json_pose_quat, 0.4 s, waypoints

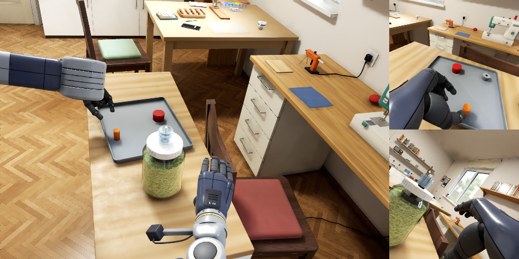R 600 -106 1024, 35 64 -68, 32 60 73, 96, tips 15 -12 123, 21 106 124, 4 106 125, -13 107 122, -28 104 102. L 432 306 978, 42 -55 -72, -81 -59 -2, 21, tips 15 -21 125, 15 -72 126, 6 -43 74, -10 -40 67, -21 -39 60. Base. Camera 326 -532 1581, 36 70 -62, 92 -37 12
{"right": {"position": [0.600, -0.106, 1.024], "rotation": [0.097, 0.223, 0.889, 0.387], "gripper": 0.096, "thumb": [0.015, -0.012, 0.123], "index": [0.021, 0.106, 0.124], "middle": [0.004, 0.106, 0.125], "ring": [-0.013, 0.107, 0.122], "little": [-0.028, 0.104, 0.102]}, "left": {"position": [0.432, 0.306, 0.978], "rotation": [0.162, 0.825, -0.424, 0.335], "gripper": 0.021, "thumb": [0.015, -0.021, 0.125], "index": [0.015, -0.072, 0.126], "middle": [0.006, -0.043, 0.074], "ring": [-0.010, -0.040, 0.067], "little": [-0.021, -0.039, 0.060]}, "base": [0.000, 0.000, 0.000]}

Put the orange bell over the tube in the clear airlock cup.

{"left": {"position": [0.457, 0.277, 0.925], "rotation": [0.169, 0.829, -0.407, 0.344], "index": [0.016, -0.072, 0.125], "middle": [0.006, -0.044, 0.075], "ring": [-0.010, -0.040, 0.066], "little": [-0.020, -0.039, 0.059]}}
